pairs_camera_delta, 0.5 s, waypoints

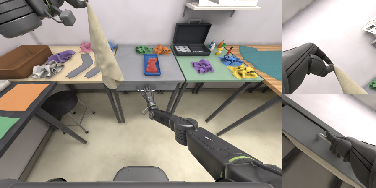R 30 -14 807, -26 -42 87, -10 -88 -46, 0, tips 54 80 67, 20 68 88, 4 70 93, -11 66 89, -27 58 76. L -169 -279 300, 19 -28 94, -12 95 30, 0, tips 12 -35 103, 14 -43 104, 5 -38 52, -9 -36 47, -18 -35 43. Base. Head 0 49. Camera 1269, 0 -66 -75

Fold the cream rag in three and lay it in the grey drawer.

R: position x=+0 y=+19 z=-15 rotation rx=+0.1 ry=-0.1 rz=+0.1 thumb thumb_x=+0 thumb_y=+1 thumb_z=+0 index index_x=+0 index_y=+0 index_z=+0 middle middle_x=+0 middle_y=+0 middle_z=+0 ring ring_x=+0 ring_y=+0 ring_z=+0 little little_x=+0 little_y=-1 little_z=+0 | L: position x=+0 y=+0 z=+1 thumb thumb_x=+2 thumb_y=-9 thumb_z=-4 index index_x=+2 index_y=+8 index_z=-3 ring ring_x=+0 ring_y=+0 ring_z=+0 little little_x=+1 little_y=+1 little_z=+1 | base forward=+0 left=+0 turn_left=+0.0
